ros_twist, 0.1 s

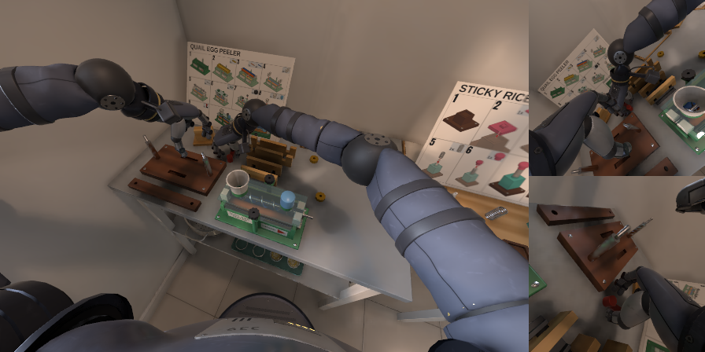R 599 188 31, 18 0 -98, -1 100 0, 34, tips 15 22 125, 23 72 125, 6 72 125, -10 40 66, -21 39 60. L 483 228 192, 0 0 -100, -91 41 0, 66, tips 15 -6 124, 23 -87 125, 7 -88 125, -10 -41 66, -22 -39 60. Base. Head 6 52. Camera 125 9 543, 61 7 -79, 11 -99 0

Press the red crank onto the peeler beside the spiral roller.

right_twist: {linear: {x: -0.007, y: -0.001, z: -0.019}, angular: {x: 0.00, y: 0.00, z: 0.00}}
right_gripper: {position: 0.025}
right_thumb: {thumb_x: 0.000, thumb_y: 0.010, thumb_z: 0.000}
right_index: {index_x: 0.000, index_y: -0.010, index_z: 0.000}
right_middle: {middle_x: 0.000, middle_y: -0.010, middle_z: 0.000}
right_ring: {ring_x: 0.000, ring_y: 0.000, ring_z: 0.000}
right_little: {little_x: 0.000, little_y: 0.000, little_z: 0.000}
left_twist: {linear: {x: 0.000, y: 0.000, z: 0.000}, angular: {x: 0.00, y: 0.00, z: 0.00}}
left_gripper: {position: 0.067}
left_thumb: {thumb_x: 0.000, thumb_y: 0.000, thumb_z: 0.000}
left_index: {index_x: 0.000, index_y: 0.000, index_z: 0.000}
left_middle: {middle_x: 0.000, middle_y: 0.000, middle_z: 0.000}
left_ring: {ring_x: 0.000, ring_y: 0.000, ring_z: 0.000}
left_little: {little_x: 0.000, little_y: 0.000, little_z: 0.000}
cmd_vel: {linear: {x: 0.000, y: 0.000}, angular: {z: 0.00}}
head: {pan: 0.00, tilt: 0.00}
